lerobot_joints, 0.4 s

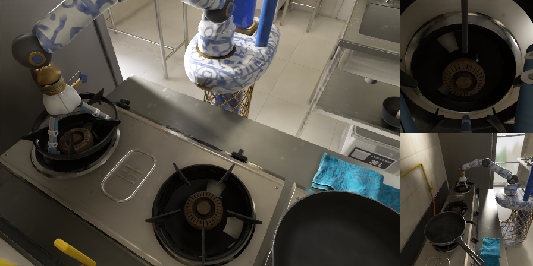R joints 12 53 -10 60 9 68 -87, 636 -170 163, -1 0 -100, 41 91 0, 142, tips 0 -106 129, 89 50 136, -87 49 138. Torso joints 578. Base. Camera 874 377 717, -55 -30 -78, -48 88 0
{"j1.pos": 11.6, "j2.pos": 52.7, "j3.pos": -9.9, "j4.pos": 60.1, "j5.pos": 8.6, "j6.pos": 68.3, "j7.pos": -86.8, "grip.pos": 100, "thumb_x.pos": 0.0, "thumb_y.pos": -105.9, "thumb_z.pos": 129.4, "index_x.pos": 88.9, "index_y.pos": 50.1, "index_z.pos": 136.5, "middle_x.pos": -87.0, "middle_y.pos": 49.2, "middle_z.pos": 138.0, "t1.pos": 578.2, "forward.pos": 0.0, "left.pos": 0.0, "turn_left.pos": 0.0}

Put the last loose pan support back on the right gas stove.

{"j1.pos": 11.8, "j2.pos": 59.2, "j3.pos": -9.4, "j4.pos": 49.7, "j5.pos": 8.8, "j6.pos": 71.3, "j7.pos": -85.3, "grip.pos": 100, "thumb_x.pos": 0.0, "thumb_y.pos": -125.8, "thumb_z.pos": 108.7, "index_x.pos": 103.8, "index_y.pos": 61.0, "index_z.pos": 112.5, "middle_x.pos": -104.1, "middle_y.pos": 61.1, "middle_z.pos": 112.1, "t1.pos": 578.4, "forward.pos": 0.0, "left.pos": 0.1, "turn_left.pos": 0.0}
